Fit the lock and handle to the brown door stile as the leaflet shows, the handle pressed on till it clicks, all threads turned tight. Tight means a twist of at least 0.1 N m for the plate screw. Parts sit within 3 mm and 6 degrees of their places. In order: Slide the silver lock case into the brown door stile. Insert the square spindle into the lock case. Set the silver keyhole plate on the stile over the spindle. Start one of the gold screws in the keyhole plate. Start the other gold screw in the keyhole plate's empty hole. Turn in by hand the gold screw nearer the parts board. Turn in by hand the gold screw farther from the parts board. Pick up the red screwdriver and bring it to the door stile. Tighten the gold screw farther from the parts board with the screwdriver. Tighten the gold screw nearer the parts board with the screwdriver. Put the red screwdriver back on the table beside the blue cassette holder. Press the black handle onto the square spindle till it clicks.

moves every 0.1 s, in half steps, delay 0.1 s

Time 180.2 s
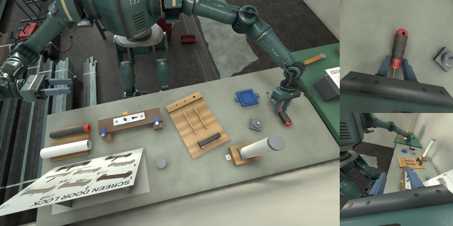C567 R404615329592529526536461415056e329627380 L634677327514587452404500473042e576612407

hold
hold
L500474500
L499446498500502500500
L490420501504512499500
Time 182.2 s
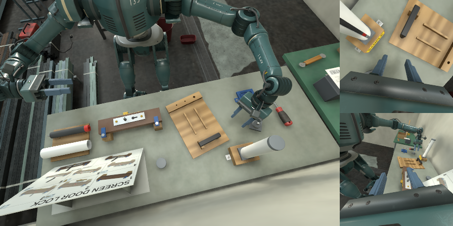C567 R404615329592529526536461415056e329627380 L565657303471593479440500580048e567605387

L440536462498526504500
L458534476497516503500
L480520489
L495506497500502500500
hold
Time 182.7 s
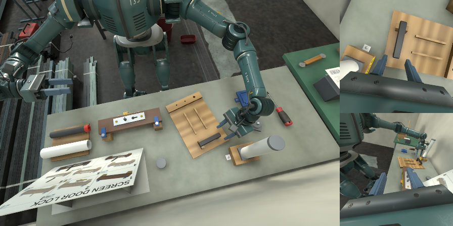C567 R404615329592529526536461415056e329627380 L554664296466592484455499589048e561609379

hold
L493516498500500500496
L485534495498500501500
L482544492
L482544492
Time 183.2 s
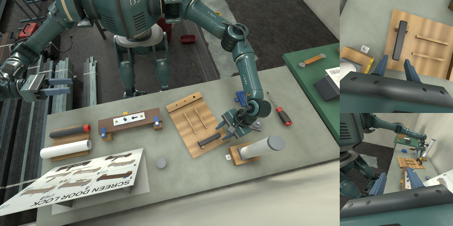C567 R404615329592529526536461415056e329627380 L551669295465592483455499589044e559611378

L486534493499498498500
L490524495
L497512497
hold
hold
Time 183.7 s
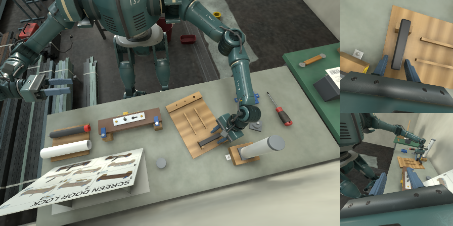C567 R404615329592529526536461415056e329627380 L549676294466592483454500589044e558614377

hold
L500500500500500500460
L500500500500500500460
L500500500500500500460
L500500500500500500467
hold
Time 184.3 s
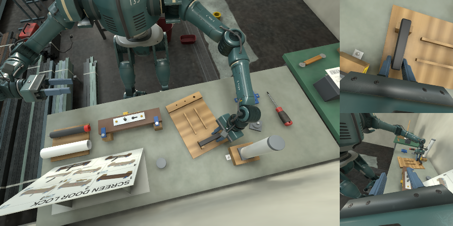C567 R404615329592529526536461415056e329627380 L549676294466592483454500589024e558614377

hold
hold
hold
L498472501500498500500
L494444502500494500500
L474422504502486499500
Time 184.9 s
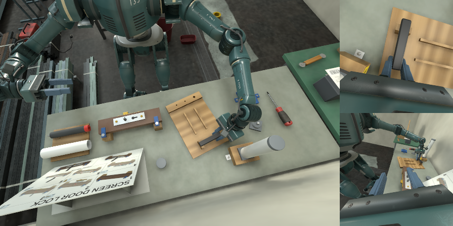C567 R404615329592529526536461415056e329627380 L548670294466592482452500588021e560611378

L448420508505478496500
L423430511505472496500
L407450514505468496500
L397468515503464497500e502472499
L392478516503460497500
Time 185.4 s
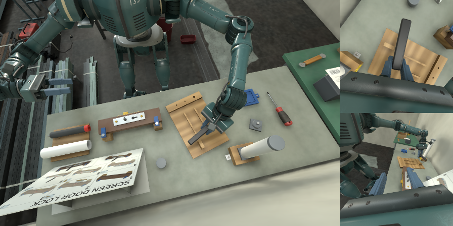C567 R404615329592529526536461415056e329627380 L527654297475594477431499572021e563602381

L388484517503458497500
L388490517502458499500
L391492517502456499500
L391490517500456500500
L390490516498456501500
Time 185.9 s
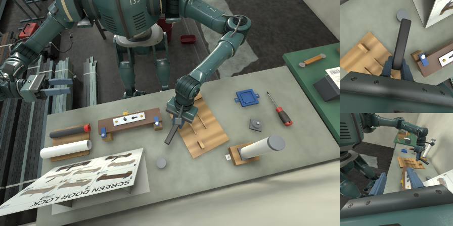C567 R404615329592529526536461415056e329627380 L500651301487595472410500544021e557599375

L390492516498456501500
L391492517497456500500e423478448
L391490517496458501500
L389490519496462501500
L391492517496464501500
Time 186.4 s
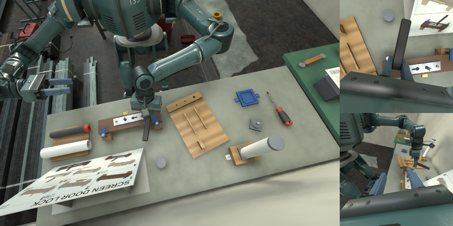C567 R404615329592529526536461415056e329627380 L468649306500594466400500502021e534594359

L392496516493466501500
L401504517493472501500
L420512514496480501500
L444514509497486503500
L470510505
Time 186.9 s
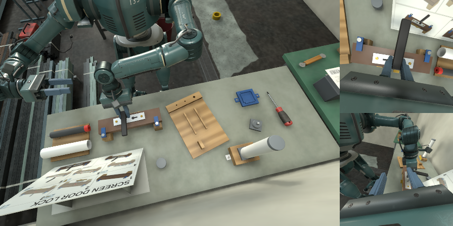C567 R404615329592529526536461415056e329627380 L444650310507593463402499479021e511594353

hold
L500500500500500500500
hold
L500500500
L500504500502498499500
L500508497
L500512497
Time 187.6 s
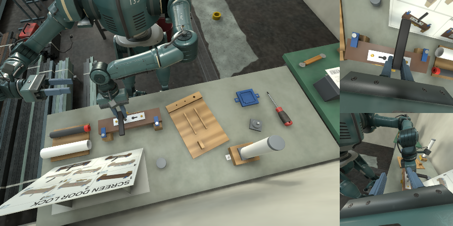C567 R404615329592529526536461415056e329627380 L443651310508593463403500477021e509595353

L500512500
L500510500
L500510500
L500510500
L500510500
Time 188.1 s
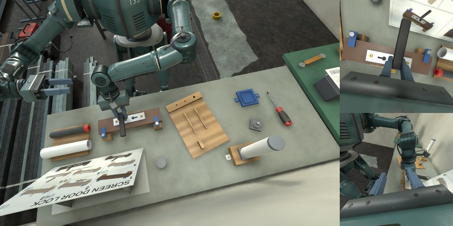C567 R404615329592529526536461415056e329627380 L443655310508593463403500477021e509596353

L500510500
L500510500
L500510500
L500510500
L500510500
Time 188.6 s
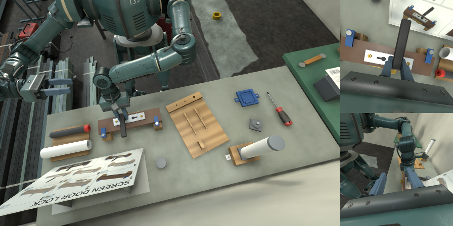C567 R404615329592529526536461415056e329627380 L443657310508593463403500477021e509598352

L500510500
L500510500
L500510500
hold
hold
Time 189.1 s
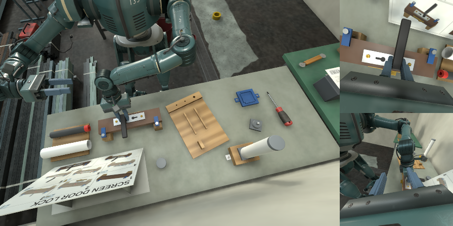C567 R404615329592529526536461415056e329627380 L443660310508593463403500477021e509599352

hold
L500504503
L500508503
L500510500
L500512500
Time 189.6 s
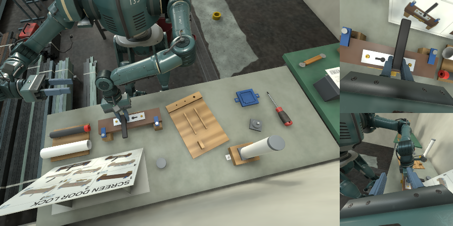C567 R404615329592529526536461415056e329627380 L443660310508592463403500477021e509599352

L500516503
L500520503
L500524503
L501528502
hold
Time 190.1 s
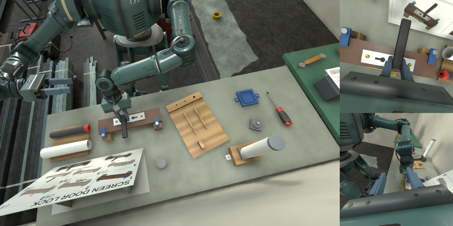C567 R404615329592529526536461415056e329627380 L443661310508592462403500477021e509600352

L500526503
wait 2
L501514502502500499523
L501502502
L502498499
hold
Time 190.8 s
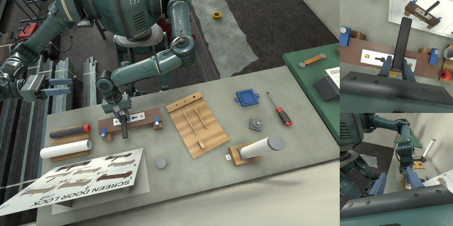C567 R404615329592529526536461415056e329627380 L443661310509592463403500477036e509600352

hold
L500500500
hold
hold
L498474513
L494444526e505460503
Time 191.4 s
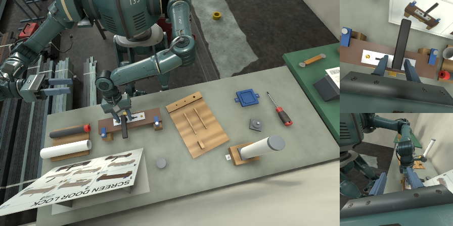C567 R404615329592529526536461415056e329627380 L443659311509593463403500477044e509599352

L490418540
L489410549
L490422546
L492442536
L494470521
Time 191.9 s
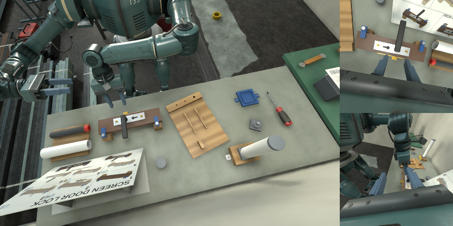C567 R404615329592529526536461415056e329627380 L440638322509592463403500477044e509586354

L498492507
L500500500
hold
hold
hold
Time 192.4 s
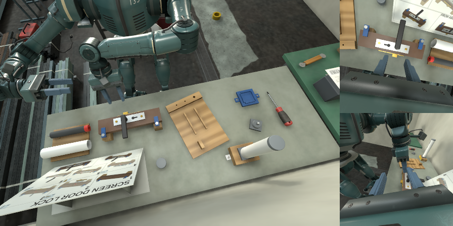C567 R404615329592529526536461415056e329627380 L440637323509592463403500477044e509586354

hold
hold
hold
hold
hold
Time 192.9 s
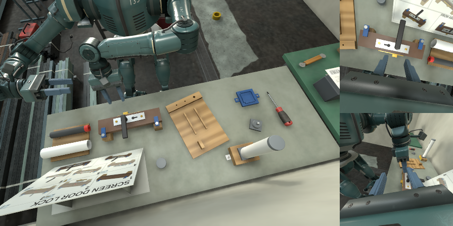C567 R404615329592529526536461415056e329627380 L440637323509592463403500477044e509586354

done
